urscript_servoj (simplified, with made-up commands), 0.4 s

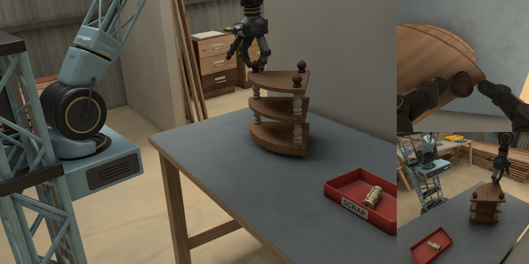R joints -4 35 9 83 -6 63 -73, 796 133 295, 0 0 -100, 4 100 0, 43, tips 0 -34 176, 30 125 157, 0 32 178, -30 123 159. Torso joints 477. Base. Camera -215 -1014 684, 49 78 -39, 82 -57 -10
servoj([-0.0749, 0.6062, 0.1547, 1.4445, -0.0962, 1.0963, -1.2797])
rq_move(184)
set_thumb([0.000, -0.034, 0.176])
set_index([0.030, 0.125, 0.157])
set_middle([0.000, 0.032, 0.178])
set_ring([-0.030, 0.123, 0.159])
set_torso([0.477])
set_base([0.000, 0.000, 0.0000])

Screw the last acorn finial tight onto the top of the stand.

servoj([0.0417, 0.6233, 0.3323, 1.4430, -0.2095, 1.1110, -1.9568])
rq_move(192)
set_thumb([0.000, -0.031, 0.176])
set_index([0.030, 0.123, 0.158])
set_middle([0.000, 0.027, 0.178])
set_ring([-0.030, 0.125, 0.157])
set_base([0.000, 0.000, -0.0001])
